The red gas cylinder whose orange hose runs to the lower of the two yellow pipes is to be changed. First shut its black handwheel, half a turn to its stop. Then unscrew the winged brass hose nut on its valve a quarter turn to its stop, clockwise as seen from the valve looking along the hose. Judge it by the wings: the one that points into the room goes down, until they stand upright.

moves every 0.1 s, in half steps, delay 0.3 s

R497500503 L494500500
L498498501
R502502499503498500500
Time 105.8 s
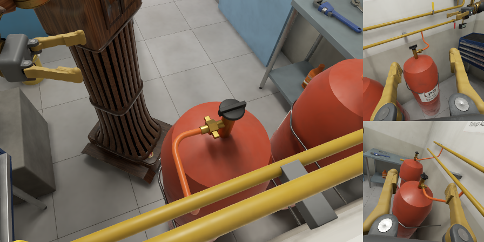C557 R455587338598507517517491402100e329595365 L512593443494507400400493506100e501567572

R509508495506496500500
R520516493510492499500
R532526489514488501500
R548536488517484504500
R561546488521480506500
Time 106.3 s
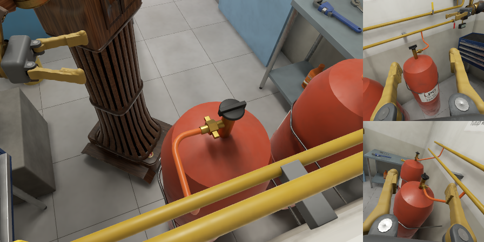C557 R456588338598507518519493402100e330595364 L512593443494507400400493506100e501567571

R573556493521478509500
R583564496523474512500e626496389
R592572501521474516500e637492393
R599578506518472519500e655488398
R602582513514472522500
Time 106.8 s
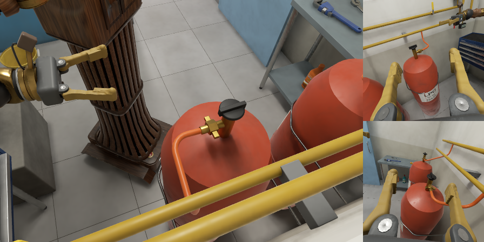C557 R468597336595507532531506405100e340596351 L512593443494507400400493505100e501567571

R602582516508472525500
R597580515502474527500e682450430 Le520480468
R591576512496478529500e686440448
R585566504488480529500e685430465
R577552495481482527500e683422482
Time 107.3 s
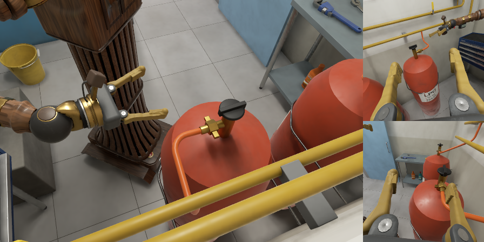C557 R490614338584516552548523415100e364594334 L512593443494507400400493505100e501567571

R569536486474486525500e678422497
R563520478470488523500e672422512
R556502474467490520500e664420527
R551486470463490515500e653428536
R545472470463492512500e638436543
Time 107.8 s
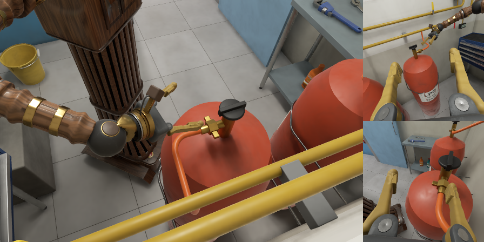C557 R508627338571536561556524421100e394582328 L512593443494507400400493505100e501567571

R541462471464494510500e625448546
R533458474468496506500e611460545
R527456480471496503500e599472543
R518462485477496501500e586486537
R512470490483498501500
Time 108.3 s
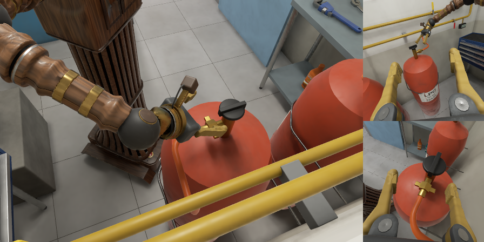C557 R519624331562557554560510420100e415565334 L512593443494507400400493506100e501567571

R505482496
R499488498
hold
hold
hold
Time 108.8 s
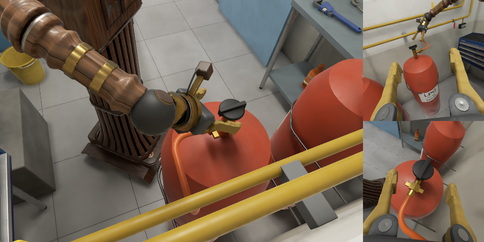C557 R524618328560564547561501421100e423556340 L512593443494507400400493506100e501567571

hold
hold
R491498502
R490498503
hold
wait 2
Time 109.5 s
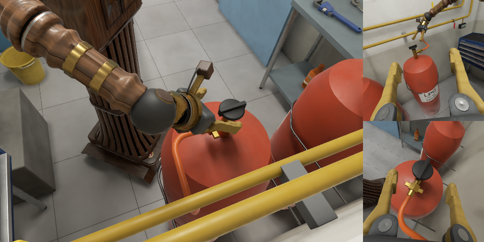C557 R524617328561564547561501421100e424556340 L512593443494507400400493506100e501567571

R510516515
R530538530
R549558545
R558566550498502501500
R549558545
R535542536
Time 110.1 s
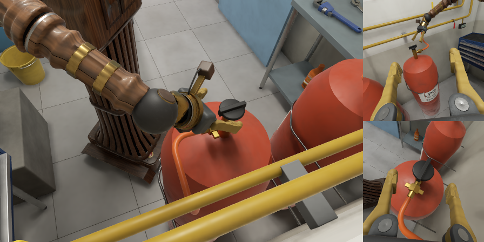C557 R525620330560564547561500421100e425557341 L512593443494507400400493506100e501567571

R515522521499502498500
R503508510
hold
hold
R493498501500502500460
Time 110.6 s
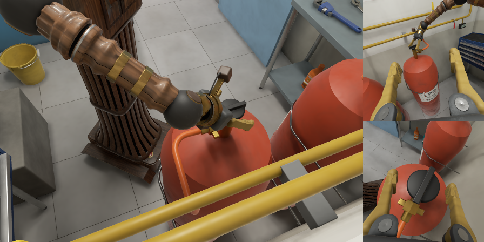C557 R536631338560565547561501421100e435562343 L512593443494507400400493506100e501567571

R493498501500502500460
R493498501500500500460
R493498501500500500460
R494498502500500500460
R493498504500500500490
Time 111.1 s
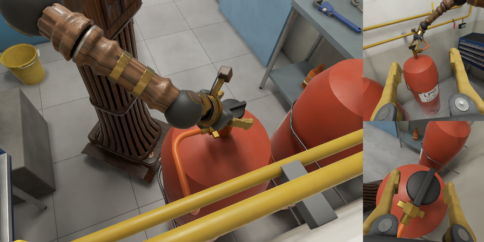C557 R536631339561564546560500420083e435562343 L512593443494507400400493506100e501567571

R493498504500502500490
R494498502500516500490
R496498498500532500500
R497498497500548500500
R499500496500558500500
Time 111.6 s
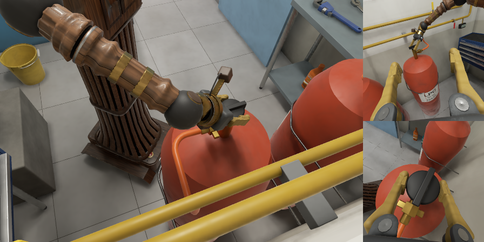C557 R536631338561564546560500420061e435562343 L512593443494507400400493506100e501567571

R498500494500564500500
R498500494500568500500
R498500494500568500500
R496500493498568501500
R495500494500568503500
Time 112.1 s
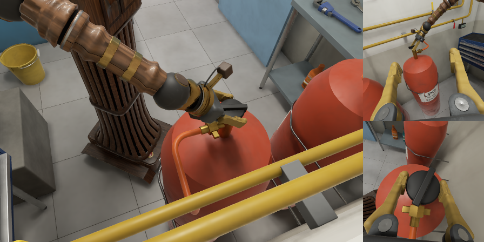C557 R537631337574564522529500404061e430556343 L512593443494507400400493506100e501567571

R495500494500568503500
R492500494500568500500
R492500494500568500500e590486570
R490500495500568500500e601486582
R489500493498568501500e607490593
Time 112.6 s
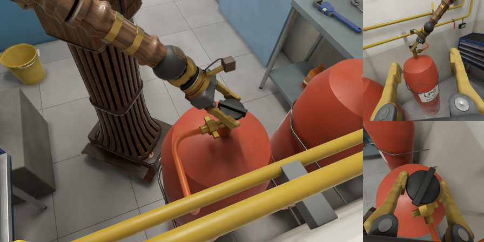C557 R537631336575565486481500402061e430549348 L512593443494507400400493506100e501567571

R489500493498568501500e605500594
R489500496498566501500e600514591
R489500496498558501500e587524576
R490500498498546501500e573530556
R492500499497528500500
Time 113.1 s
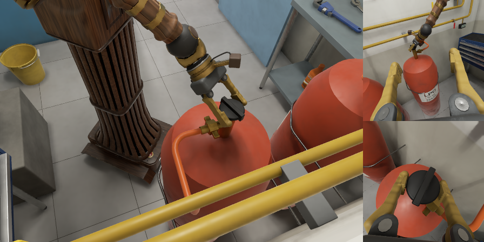C557 R536631335560565453438500421061e442543361 L512593443494507400400493506100e501567571

hold
hold
hold
R494500502498502501500
hold
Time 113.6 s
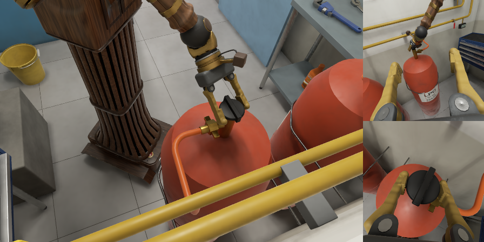C557 R536631334547565440421500439061e450542372 L512593443494507400400493506100e501566571

hold
hold
R494500502498500501539
R494500502498496501500
R496500501498486501500
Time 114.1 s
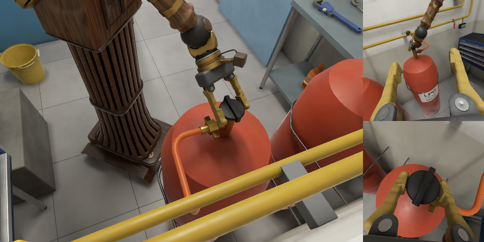C557 R536631334546565439420500439061e451542372 L512593443494507400400493506100e501566571

R494498500500472500500
R496500501500450500500
R495500504500430500500
R497502505500416500500
R496502508500410500500
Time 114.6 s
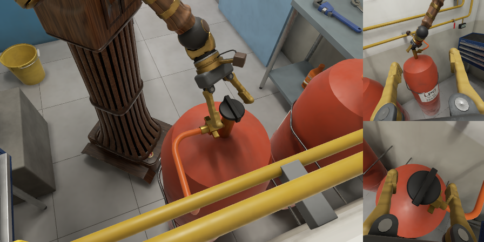C557 R536631335552565444427500432100e449542370 L512593443494507400400493506100e501566571

R495502510503410500500
R495500510502410499500
R492500509500410500500
R492500509500408500500
R489498509500408500500
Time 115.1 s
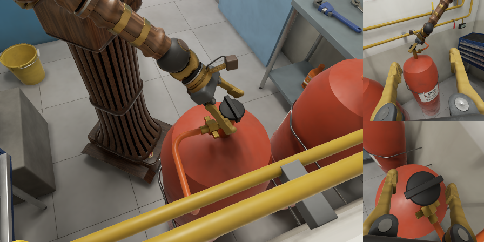C557 R538631336575564483478500403100e434546351 L512593443494507400400493506100e501566571

R486498509500410500500
R485498507500422500500
R485498507501438502500
R488498507501462502500
hold
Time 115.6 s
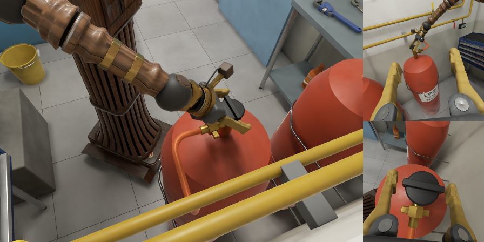C557 R537631338570564531541500409100e430556343 L512593443494507400400493506100e501567571

hold
hold
hold
hold
hold
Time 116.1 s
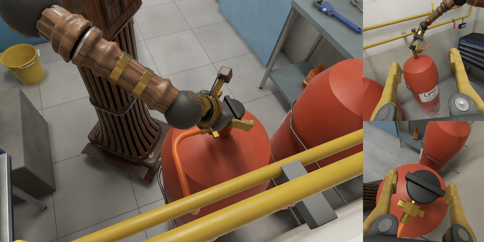C557 R536631338561565546560500420100e435563342 L512593443494507400400493506100e501567571

R494498502500500500460
R494496502500500500460
R494496502500500500460
R493496501499500498460
R493498504500500500490
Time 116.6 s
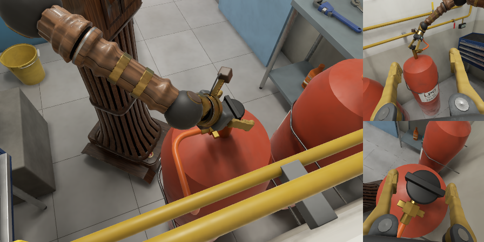C557 R536632338561564547560501420093e435563342 L512593443494507400400493506100e501566571

R493498504500500500490
R493498504500504500490
R494498502500516500500
R497498500500532500500
R499496498499550498500
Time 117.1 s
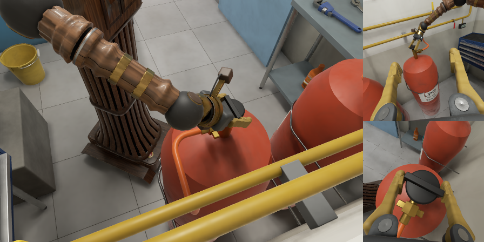C557 R536631338561564547561501421074e435563342 L512593443494507400400493506100e501566571

R500496497499560498500
R500498497498566501500
R499498496498568501500
R499498496498570501500
R499498496498570501500
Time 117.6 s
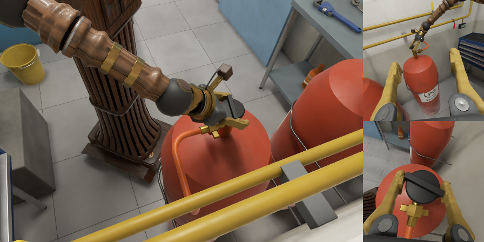C557 R537631338571564528537501407074e431558342 L512593443494507400400493506100e501566571

R496498495498570501500
R496498495498570501500
R496498495498570501500e590476576
R493498495498570501500
R492498496498570501500
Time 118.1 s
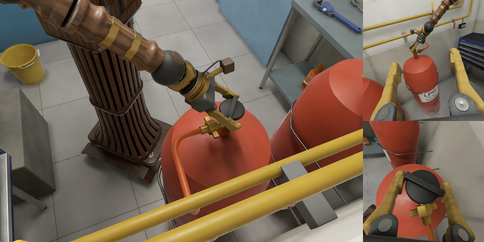C557 R537631336576564492488501401074e429550346 L512593443494507400400493506100e501566571

R490498495498570501500
R490498495498570501500
R492498496498568501500e607514609
R493496498498560501500
R494496500498546501500
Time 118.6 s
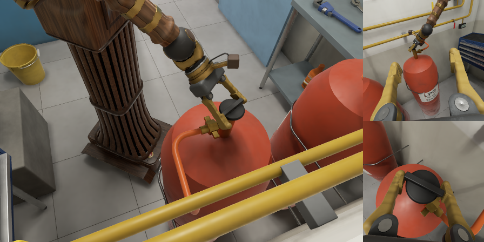C557 R536631335563564457443501418074e440543359 L512593443494507400400493506100e501567571

R496496501498528501500
R496496501
hold
hold
hold
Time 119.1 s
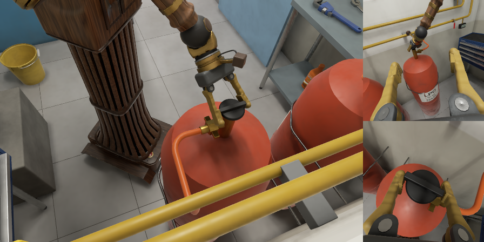C557 R536632334546565440420501440074e451541375 L512593443494507400400493506100e501567571

hold
R496496501497510500526
hold
R496496501496506501500
R494500502498498501500
